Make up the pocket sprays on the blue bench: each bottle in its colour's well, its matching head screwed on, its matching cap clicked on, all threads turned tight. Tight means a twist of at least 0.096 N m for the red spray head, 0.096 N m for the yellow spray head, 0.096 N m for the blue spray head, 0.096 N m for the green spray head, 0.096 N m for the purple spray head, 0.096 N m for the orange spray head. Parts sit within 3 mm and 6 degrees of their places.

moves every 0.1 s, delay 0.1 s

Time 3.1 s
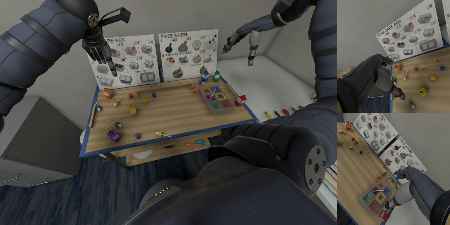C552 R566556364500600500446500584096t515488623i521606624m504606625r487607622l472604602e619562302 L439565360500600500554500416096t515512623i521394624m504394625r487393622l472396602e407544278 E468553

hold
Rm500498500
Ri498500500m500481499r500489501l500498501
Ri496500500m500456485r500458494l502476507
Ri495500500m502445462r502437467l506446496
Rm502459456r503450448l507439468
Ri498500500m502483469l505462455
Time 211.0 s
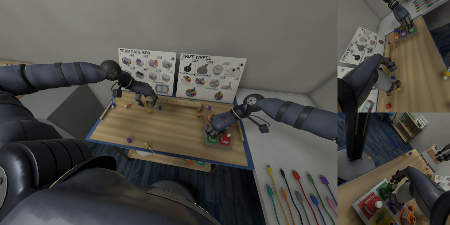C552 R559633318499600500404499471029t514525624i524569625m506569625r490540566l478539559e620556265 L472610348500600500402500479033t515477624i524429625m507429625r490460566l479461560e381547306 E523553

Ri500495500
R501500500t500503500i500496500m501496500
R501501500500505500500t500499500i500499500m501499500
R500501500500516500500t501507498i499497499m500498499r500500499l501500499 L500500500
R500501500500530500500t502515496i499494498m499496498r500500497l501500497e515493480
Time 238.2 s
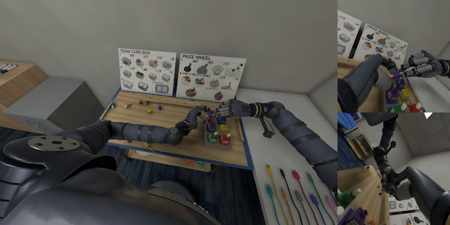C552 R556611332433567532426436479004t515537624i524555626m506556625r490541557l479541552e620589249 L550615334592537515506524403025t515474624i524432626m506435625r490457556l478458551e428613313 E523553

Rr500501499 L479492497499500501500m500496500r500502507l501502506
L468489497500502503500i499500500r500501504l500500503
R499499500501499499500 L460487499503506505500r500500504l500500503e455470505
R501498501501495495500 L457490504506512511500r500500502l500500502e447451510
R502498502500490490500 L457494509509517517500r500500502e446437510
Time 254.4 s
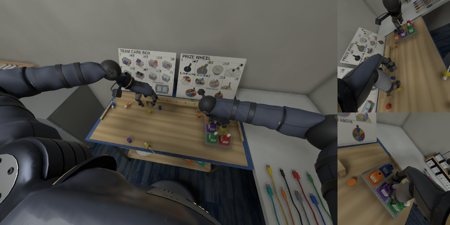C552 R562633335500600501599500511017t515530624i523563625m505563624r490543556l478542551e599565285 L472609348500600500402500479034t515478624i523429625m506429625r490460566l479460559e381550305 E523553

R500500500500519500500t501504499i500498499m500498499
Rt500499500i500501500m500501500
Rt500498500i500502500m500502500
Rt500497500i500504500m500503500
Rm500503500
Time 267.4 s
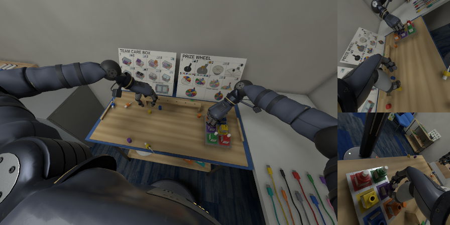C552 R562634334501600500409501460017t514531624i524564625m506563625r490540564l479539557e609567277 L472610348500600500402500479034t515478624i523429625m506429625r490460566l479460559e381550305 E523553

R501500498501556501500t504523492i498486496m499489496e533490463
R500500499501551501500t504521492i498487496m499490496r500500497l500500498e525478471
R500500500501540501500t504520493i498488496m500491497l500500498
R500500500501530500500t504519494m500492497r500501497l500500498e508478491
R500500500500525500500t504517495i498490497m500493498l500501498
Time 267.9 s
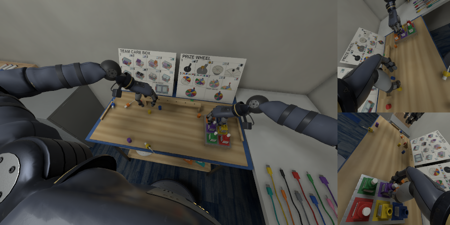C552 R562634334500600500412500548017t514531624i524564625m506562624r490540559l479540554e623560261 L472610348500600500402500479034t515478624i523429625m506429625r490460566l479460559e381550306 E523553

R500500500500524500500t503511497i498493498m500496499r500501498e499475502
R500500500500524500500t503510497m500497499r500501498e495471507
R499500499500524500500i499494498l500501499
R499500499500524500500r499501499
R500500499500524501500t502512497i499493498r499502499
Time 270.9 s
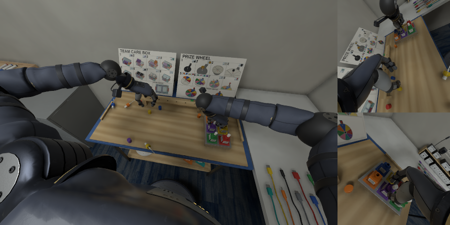C552 R562634334500600500599500512029t515525624i523569626m506569625r490541562l479539556e598564285 L472610348500600500402500479034t515478624i523429625m506429625r490460566l479460559e381550305 E523553

R500499500500440500500r500500502e537478472
R500499500500439501500l500500502
R500499500500439501500r500499501e535481465
R500499499500440500500r500499501e529478467
R500499499500442500500l501500501
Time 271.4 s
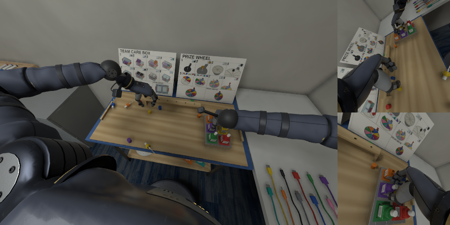C552 R562635334500600499534500594029t515525624i523569626m507569626r490541565l478539558e616553271 L472610348500600500402500479034t515478624i523429625m506429625r490460566l479460559e381550305 E523553

R501500500500457501500e509479486
R501499501501477502500
R500499502501489501500
R500499501500493501500
R500500500499493501500
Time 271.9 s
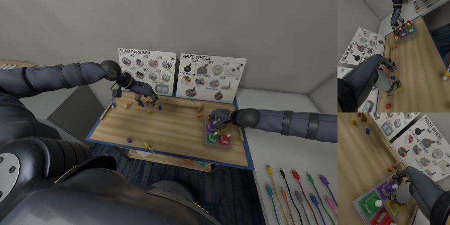C552 R562634334501600501469500595029t515525624i523569626m507569626r490540566l479539559e621544264 L472610348500600500402500479034t515478624i523429625m506429625r490460566l479460559e381550305 E523553

R500500500500493500500
R500500500500492500500
R500500500500492500500
R501499501500493500500
R500500499500493500500
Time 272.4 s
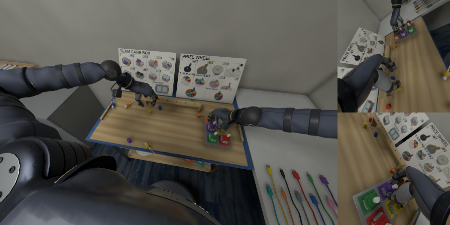C552 R562634334500600500456500590029t515525624i523569626m507569626r490540566l479539559e619540266 L472610348500600500402500479034t515478624i523429625m506429625r490460566l479460559e381550305 E523553

R500500500500492500500
R500500499500492500500e485479511
R499500500500492500500
R501500501500493500500e484482510
R502499502500493499500e497498502
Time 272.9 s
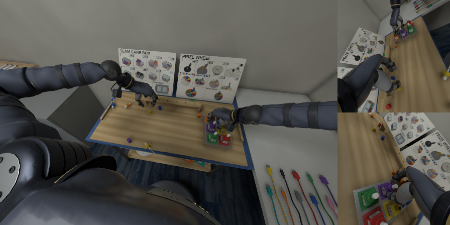C552 R562634334500600500444500583029t515525624i523569626m507569626r490540566l479539559e612531270 L472610348500600500402500479034t515478624i523429625m506429625r490460566l479460559e381550306 E523553

R500500500500491500500
R499500498500486500500
R501500498500482500500
R501499499500479500500e519548483
R500500500500478500500e512546488 Le501497500
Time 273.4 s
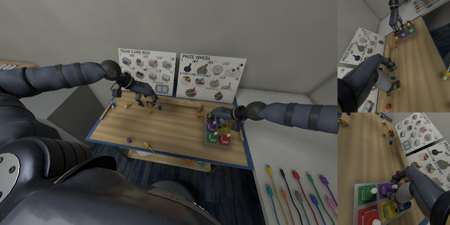C552 R562634334501600500428500569029t515525624i523569626m507569626r490540566l479539559e619542265 L472609348500600500402500479034t515478624i523429625m506429625r490460566l479460559e381550306 E523553

R500500500500479500500e505538493
R500500501500473500500e497537501
R501501500500459500500e487540512
R500501500500447500500
R499500500500442500500
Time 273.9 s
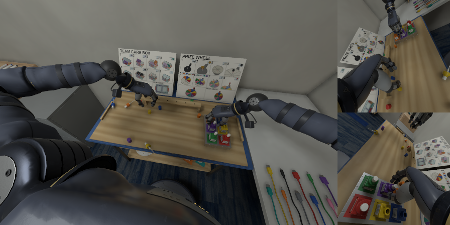C552 R562634334501600500403501525029t515525624i523569626m507569626r490540566l479539559e620564264 L472609348500600500402500479034t515478624i523429625m506429625r490460566l479460559e381549306 E523553

R498499501500443500500e461503541
R499499501500452500500
R500499500500465499500t500504501i500494500m500494500
R501499499500482498500
R501499500t500504500i500494500m500494500
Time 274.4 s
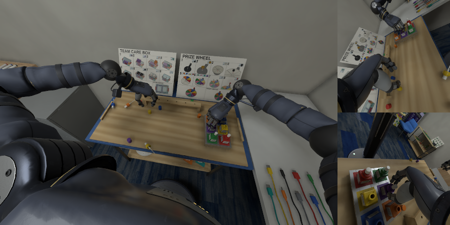C552 R562634334499600500420499440028t515525624i524568626m507568626r490540566l479539559e604568280 L472610348500600500402500479034t515478624i523429625m506429625r490460566l479460559e381549305 E523553

Rt500503499i500497499m500498499
R499501501500505500500t501513496i499494498m499495497r500500498l500500499
R499501501500516500500t502523492i498489496m499490495r500500497l500500497
R500501500500530500500t503532487i498485494m499486493e523498481
R501500499500545500500t504533486i498483494m500484493r500500497l501501497
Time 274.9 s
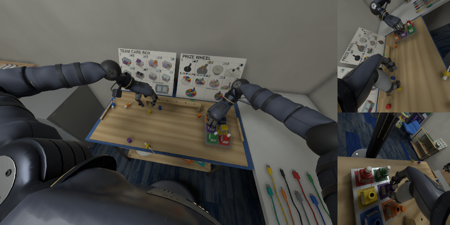C552 R562634334500600500417500444018t515530624i523563625m506563625r490540564l479539558e605569280 L472610348500600500402500479034t515478624i523429625m506429625r490460566l479460559e381549305 E523553

R502500499500555500500r500500497
R501500499500556500500l501501498e535492460
R500499499501553501500t505529488i496486495m498485494r500500497l500500498e528481468
R500499500501543501500t506527489i496487495m498486494l500500498
R500499500501533500500t506524491i497489496m499488495r500501497l500500498
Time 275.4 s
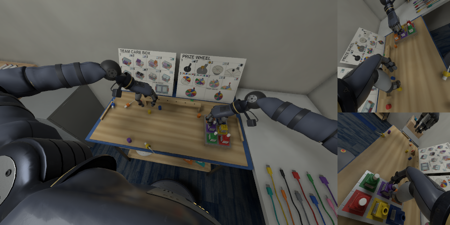C552 R562634334501600500405501531016t513531624i525561625m507563625r490540560l479540554e621564263 L472609348500600500402500479034t515478624i523429625m506429625r490460566l479460559e381549306 E523553

R500500500501528500500t505523492m500489496l500501498e506479494
R500500500500526500500t504522492m500490496
R501500499500526500500t503521493i498489496r499501499e499476503
R500500499500526500500t503520493m500491496l500501499
R499499499500526500500r500501499
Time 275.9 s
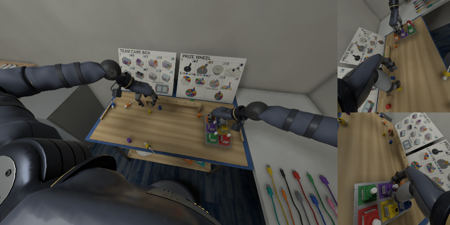C552 R562634334501600500434500575017t515531624i524562625m506563625r490541557l479541552e624553260 L472609348500600500402500479034t515478624i523429625m506429625r490460566l479460559e381549306 E523553

R500500500500526500500r500501499
R501500500500526500500t503522492m500490496
R501500500500531500500t503524492i498488496m500489496r500501499
R500500500500542500500t503524491e492520510
R499500501500551500500m500489495
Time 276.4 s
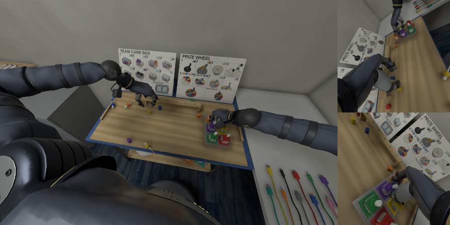C552 R562635334500600500478500598017t515531624i524562625m506563625r490542556l478542551e624559259 L472610348500600500402500479034t515478624i523429625m506429625r490460566l479460559e381549306 E523553

R499500501500557500500t504523492e475521530
R499500500500560500500
R500500500500561499500e462519537
R500500500499561499500
R500500499499561499500t509522492i498490496e459509533
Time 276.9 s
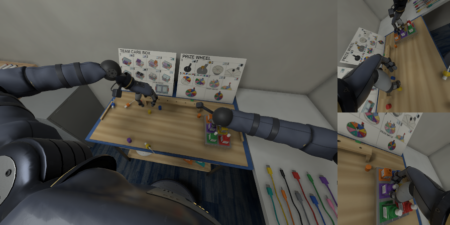C552 R562634334499600501572500570017t511531624i524561625m507564625r490543556l478542551e611569273 L472610348500600500402500479034t515478624i523429625m506429625r490460566l479460559e381549306 E523553

R500500498499559500500t512521493i498492497e462489532
R500500499499549499500t514521493i499496498e469484525
R500500499499537500500t513521493i499497499m498485494e477489517
R499500497499520500500t505519493i499497500m498482493
Rt497509497i499495499m498482493
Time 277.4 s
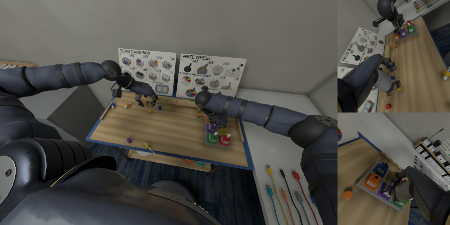C552 R563634335501600501599500483004t521541621i522555622m508565625r490543556l478542551e594567286 L472610348500600500402500479034t515478624i523429625m506429625r490460566l479460559e381549305 E523553

R496500496t495509496m498487495
Rt495508497m498489496 L498499498
Rt495506498i500496499m499491497 L497500499500498500500t500503500i500497500m500497500
R498500498500500501500t495499500i501501500m500495498r500499502l500499501 L493502503500492500500
R500500499500501500500t494487503i501510501m500503499r500499503l501499503 L488504507500485500500i500498500
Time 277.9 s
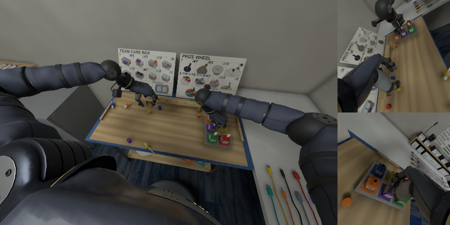C553 R563634335501600500597499477000t521544621i522555623m506562625r490543556l478542551e593567287 L472610348500600500402500478035t515478624i523428625m506428625r490460566l479460559e381549305 E523553

R500500499t494480504i501515502m500508500r500499506l501498507 L483507511500477500500
Rt494480504m500510501r500499505l500498505 L480510514501471500500
R500501498t494483502m500506501l500499503 L478512517501468500500
R501498499t497492500r500500502l500500502e502494500 L477512519500466500500
R501487500t500500499r500500502e502483502 L477511519500465500500
